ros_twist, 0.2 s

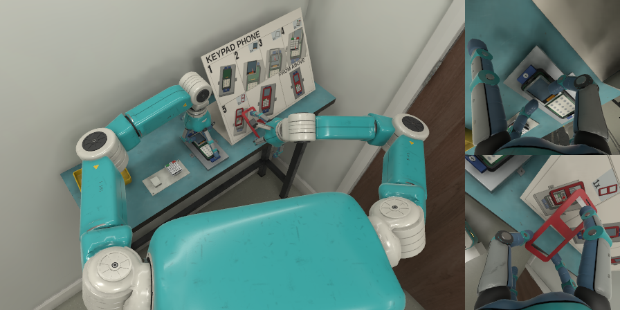R 470 -133 69, 58 21 -79, 42 -90 8, 42, tips 0 -28 123, 75 0 121, 0 28 123, -75 0 121. L 524 67 30, 0 0 -100, 45 -89 0, 25, tips 0 20 109, 94 0 111, 0 -18 108, -95 0 110. Base. Camera -126 124 855, 56 -15 -82, -20 -98 4

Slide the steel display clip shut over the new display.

right_twist: {linear: {x: 0.000, y: 0.000, z: 0.000}, angular: {x: 0.00, y: 0.00, z: 0.00}}
right_gripper: {position: 0.027}
right_thumb: {thumb_x: 0.000, thumb_y: 0.000, thumb_z: 0.000}
right_index: {index_x: 0.000, index_y: 0.000, index_z: 0.000}
right_middle: {middle_x: 0.000, middle_y: 0.000, middle_z: 0.000}
right_ring: {ring_x: 0.000, ring_y: 0.000, ring_z: 0.000}
left_twist: {linear: {x: -0.002, y: -0.001, z: -0.003}, angular: {x: 0.00, y: 0.00, z: 0.00}}
left_gripper: {position: 0.024}
left_thumb: {thumb_x: 0.000, thumb_y: 0.015, thumb_z: 0.006}
left_index: {index_x: 0.003, index_y: 0.000, index_z: -0.004}
left_middle: {middle_x: 0.000, middle_y: -0.013, middle_z: 0.015}
left_ring: {ring_x: 0.000, ring_y: 0.000, ring_z: -0.005}
cmd_vel: {linear: {x: 0.000, y: 0.000}, angular: {z: 0.00}}
